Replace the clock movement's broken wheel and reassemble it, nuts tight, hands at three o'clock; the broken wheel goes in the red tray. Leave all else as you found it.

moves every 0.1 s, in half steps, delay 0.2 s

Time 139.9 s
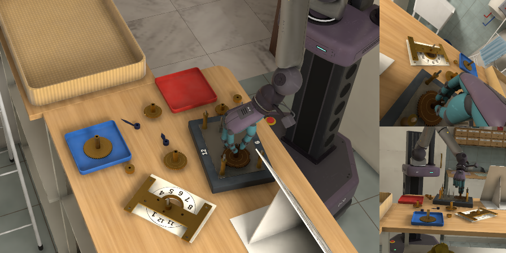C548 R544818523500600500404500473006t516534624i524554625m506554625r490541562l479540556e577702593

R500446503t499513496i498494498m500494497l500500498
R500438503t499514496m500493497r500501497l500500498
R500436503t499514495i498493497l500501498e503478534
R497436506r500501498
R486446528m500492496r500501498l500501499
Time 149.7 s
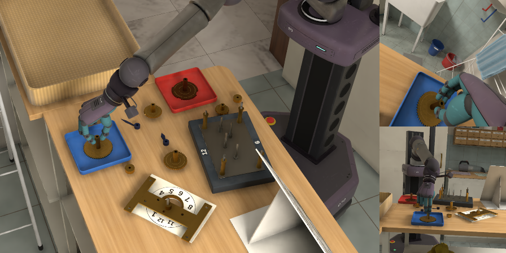C548 R449826533500600500404500473010t515529624i524555625m507555626r490540566l479539559e536747602

Rt500504500i500500499m500497499
Rt501509498i499499498m499494498r500501498l500501498
Rt500508498m499495498r500500497l501500497
Ri499498499r500500497l501500497
R501494501t500508498i499496499m500496498r500500497l501500497
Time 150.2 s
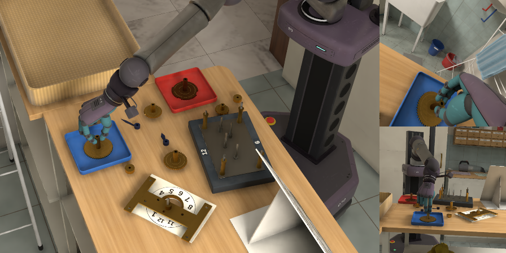C548 R449827533500600500404500473006t515532624i524554624m506553625r490540563l479539557e536747602

R501490501t500509498m500495498r500500497
R504476501t500509497r500500497l500500498
R510460501t500511497i499494498m500493497r500500497l500500498
R535450498l500500498
R568448494t501513496i498493498m499492496r500501498l500501498
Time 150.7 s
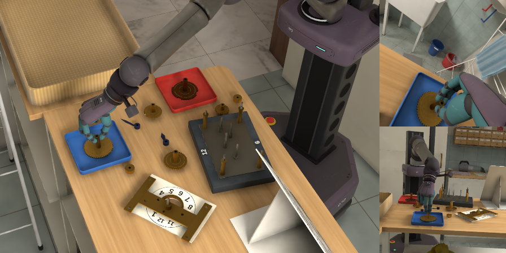C548 R449823533500600500404500473005t515533624i524553625m506553626r490540559l479539554e536745603

R603454489t501515496
R621462487m499492496r500501499l500501499e550398504
R630468487i499493497r499501499l500501499e557406499
R631470489t501514495e561416495
R633470487e566422492
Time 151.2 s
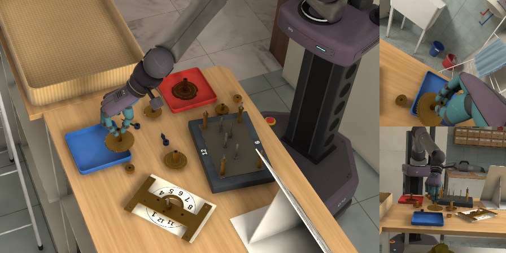C548 R469815531499600500404499473004t515533624i523553625m506552625r490541557l479541552e545724604

R633470487i498493497m500492496r500501499l500501499
R631470486
R630470487
R630470487
R630472487
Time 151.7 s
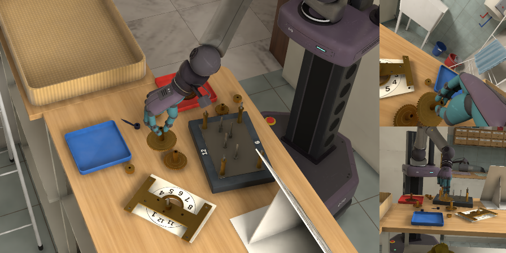C548 R498809528499600500404499473004t515533624i524552625m506552626r490542556l478542551e561707602

R631472486e559458499
R630474487e557464502
R630478487e552470501
R627486490
R610492490
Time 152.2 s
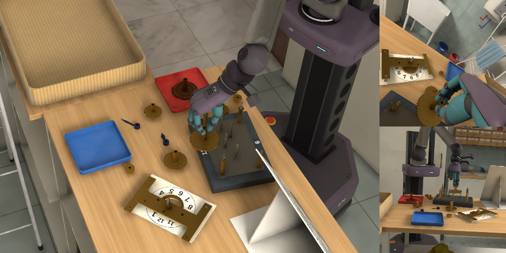C548 R530803524499600500404499473004t515533624i524552625m506552626r490542556l478542551e575698602

R585498493
R551498497
hold
hold
hold
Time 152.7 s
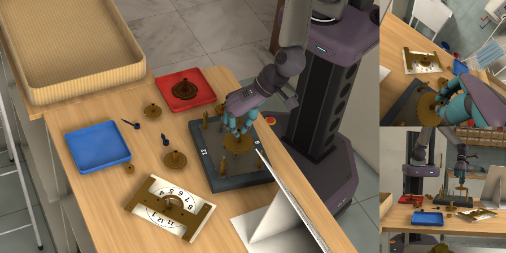C548 R544803522499600500404500473004t515533624i524552625m506552626r490542556l478542551e582695600

hold
R500498503499500501500
R501498504499500504500
R503498503499500507500
R503498503499500510500
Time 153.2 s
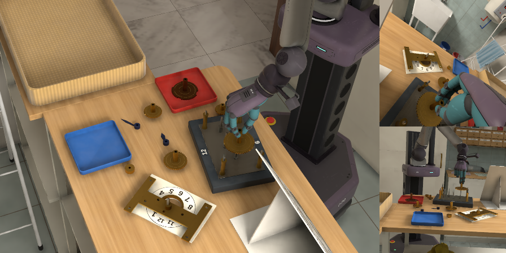C548 R544803522498600500404498473004t515533624i524552625m506552626r490542556l478542551e582695600

R501498504499500510500
R501500504
R500502503
R500506503
R500510503
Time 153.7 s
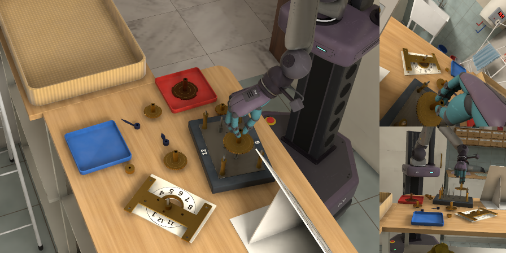C548 R544803523493600499404493473004t515533624i524552625m506552626r490542556l478542551e584695599

R500512503
R500512503
R500510503
R500510503
R501510504
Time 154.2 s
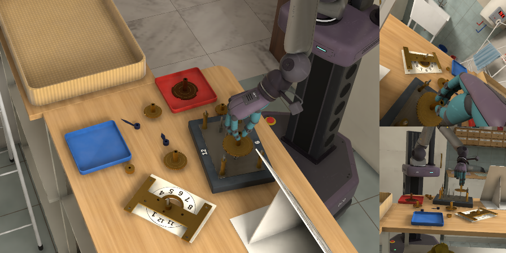C548 R544806522493600500404493473004t515533624i524552625m506552626r490542556l478542551e584696597

R500512503
R500512503
R500512503t502514495i498494497m499491495r500501500
R500512503
R500512503
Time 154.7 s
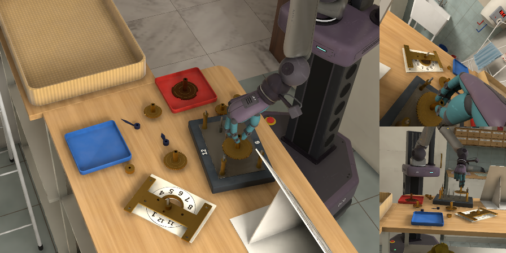C548 R544809523493600500404493473004t515533624i524552625m506552625r490543556l478542551e584697596

R500510503
R500510503
R500510503
R500512503
R500512503
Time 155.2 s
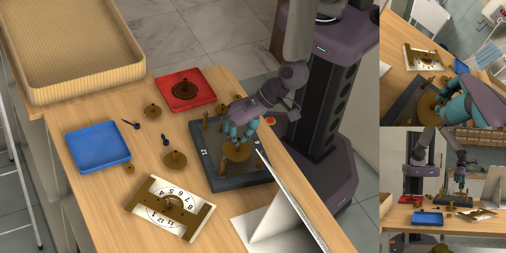C548 R544812523493600499404493473004t515533624i524553625m506552625r490543556l478542550e583699594

R500512503
R500510503
R500510503
R500510503
R500512503
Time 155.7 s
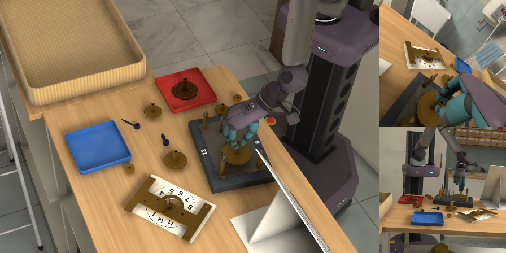C548 R544815523493600499404493473004t515533624i524553625m506552625r490543556l478542550e583700592

R500512503
R500510503
hold
hold
hold
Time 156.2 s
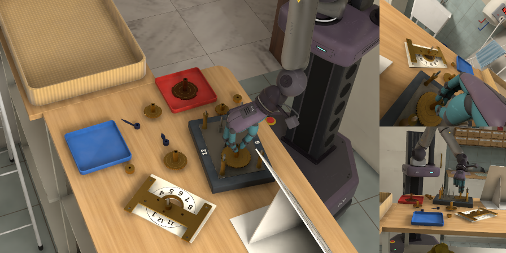C548 R544818523493600499404493473004t515533624i524553625m506552625r490543556l478542550e583701591

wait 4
R500500503t500507498i499497499m500495498
Rt500501500i500499500m500499500
Rt500498500i500502500m500502500
R500500503t500496500i500504500m500504500
Rt500492500i500512500m500514500r500499502l500499501
Ri500512500m500516499r500500504l501498505
Rt500499500i500508500m500510499r500499504l500499504
Rm500502500r500497504l501498504
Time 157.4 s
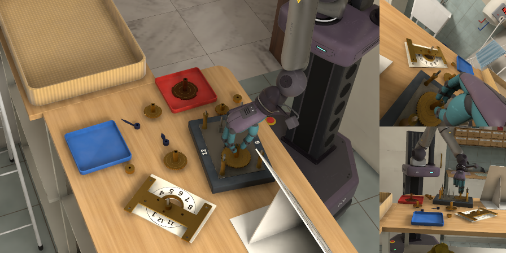C548 R544818523493600499404493473020t515526624i524561625m506562625r490542557l478541551e583701590

R500490503r500498504l500499504
R500474503r500499505l501499504
R494452503m500499500e496480530
R483430503
R455440503500500497500r500500501l500500501
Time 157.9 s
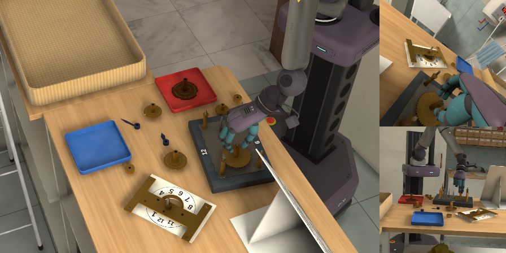C548 R544815523493600499404493473024t515527624i524566625m506567625r490540565l479539559e583700593

R417472502501500496500
R387510501500500494500
R371532503500500494500
R370540504500500494500
R371542506500500494500
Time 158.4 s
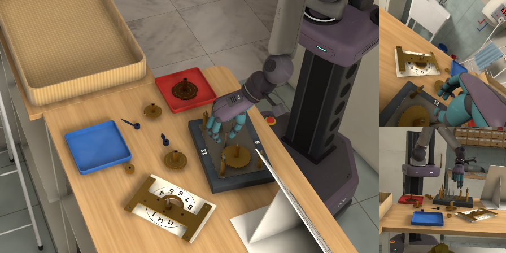C548 R529810523496600500404496473024t515527624i524566625m506566625r490540566l479539560e575701596

R387542504
R412544504499500496500e439554494
R448536502499500499500e458540495
R475522503
hold
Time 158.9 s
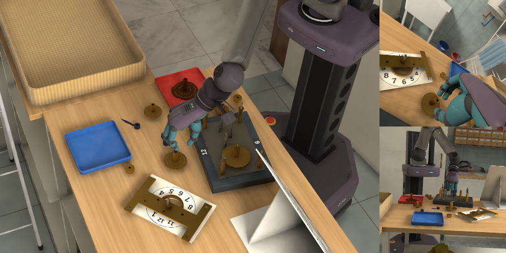C548 R504820523500600500404501473024t515527624i524566625m506566625r490540566l479539560e561712595

hold
hold
hold
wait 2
R501496501
hold
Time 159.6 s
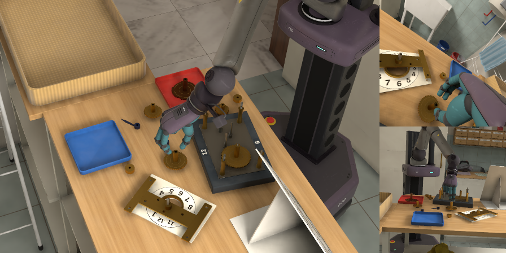C548 R503821523500600500404500473024t515527624i524566625m506566625r490540566l479539560e560713595

hold
hold
R501512501
R501524501
R501534501
R501532501
